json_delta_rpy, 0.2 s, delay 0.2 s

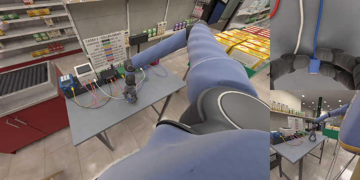R 572 -324 3, -3 8 -100, -96 -29 1, 11, tips 0 -20 158, 15 9 160, -15 18 160. Base. Head -36 50. Camera 118 -54 775, 52 -38 -77, -59 -81 0

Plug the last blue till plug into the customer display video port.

{"arm": {"position": {"x": 3.9, "y": -10.4, "z": 26.1}, "rotation": {"roll": 0.0, "pitch": 0.0, "yaw": -5.5}, "grip": 0.00, "index": {"index_x": 0.0, "index_y": -0.9, "index_z": -0.2}, "middle": {"middle_x": 0.0, "middle_y": -1.5, "middle_z": -0.7}}}
